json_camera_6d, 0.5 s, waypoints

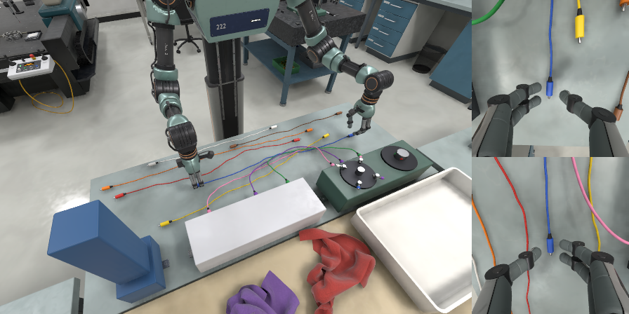R -152 85 812, 3 64 77, 36 71 -61, 27, tips 0 -23 145, 12 22 147, -12 22 147. L 539 -131 969, 3 64 76, -37 -70 61, 27, tips 0 23 145, 12 -22 147, -12 -22 147. Base. Camera 1571, -3 -65 -76
{"right": {"position": [-0.152, 0.085, 0.812], "rotation": [0.931, -0.295, 0.214, 0.363, 0.707, -0.606], "gripper": 0.027, "thumb": [0.000, -0.023, 0.145], "index": [0.012, 0.022, 0.147], "middle": [-0.012, 0.022, 0.147]}, "left": {"position": [0.539, -0.131, 0.969], "rotation": [-0.930, 0.297, -0.216, -0.366, -0.704, 0.609], "gripper": 0.027, "thumb": [0.000, 0.023, 0.145], "index": [0.012, -0.022, 0.147], "middle": [-0.012, -0.022, 0.147]}, "base": [0.000, 0.000, 0.000]}

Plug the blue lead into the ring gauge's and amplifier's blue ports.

{"right": {"position": [-0.151, 0.109, 0.840], "rotation": [0.931, -0.295, 0.215, 0.363, 0.706, -0.608], "gripper": 0.028, "thumb": [0.000, -0.023, 0.145], "index": [0.012, 0.022, 0.147], "middle": [-0.012, 0.022, 0.146]}, "left": {"position": [0.540, -0.107, 0.996], "rotation": [-0.930, 0.298, -0.215, -0.366, -0.702, 0.611], "gripper": 0.027, "thumb": [0.000, 0.023, 0.145], "index": [0.012, -0.022, 0.147], "middle": [-0.012, -0.022, 0.146]}, "base": [0.000, 0.000, 0.000]}
